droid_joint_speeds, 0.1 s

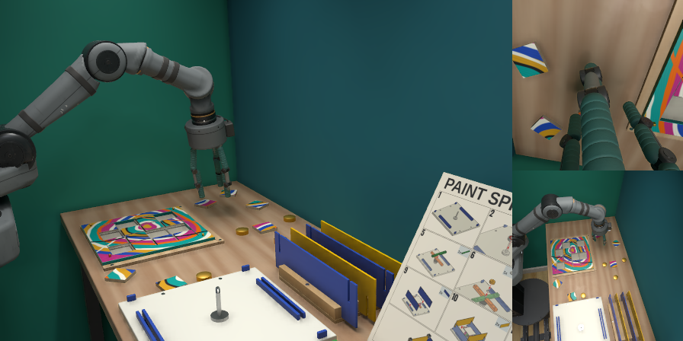R joints -45 44 45 72 -10 64 17, 668 145 72, 15 11 -98, -61 -78 -18, 68. Torso joints 683. Base. Camera 138 -1195 522, 42 87 -27, 89 -45 -5

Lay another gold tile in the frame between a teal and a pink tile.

[0.68, -0.81, 0.73, -1.35, -0.18, 0.47, 0.98, 0.47, 0.000, 0.000, 0.000, 0.00]
